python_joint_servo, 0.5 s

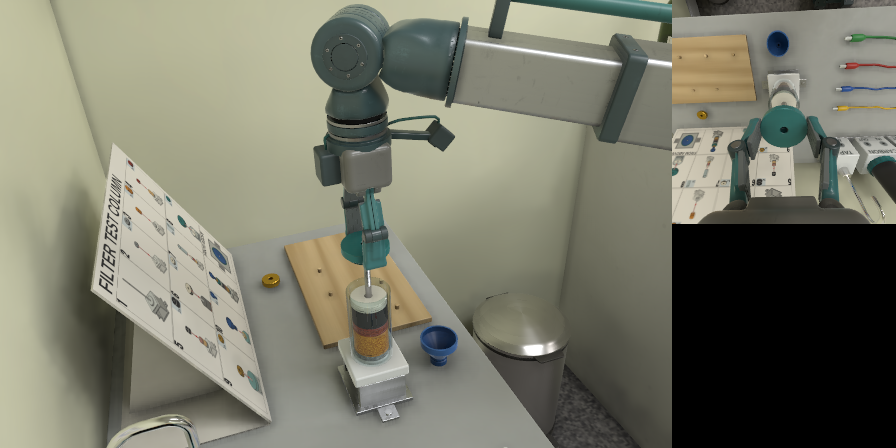R joints -61 100 117 117 0 -100 -29, 385 596 234, 0 0 -100, -100 0 0, 56. Torso joints 654. Camera -158 760 600, 84 -20 -51, -28 -96 -8
arm.servo_j([-1.059, 1.740, 0.117, 0.117, -0.001, -1.741, -0.509])
arm.gripper.move(0.056)
torso.move(0.654)

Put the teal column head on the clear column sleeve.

arm.servo_j([-1.058, 1.712, 0.115, 0.115, -0.001, -1.713, -0.510])
arm.gripper.move(0.045)
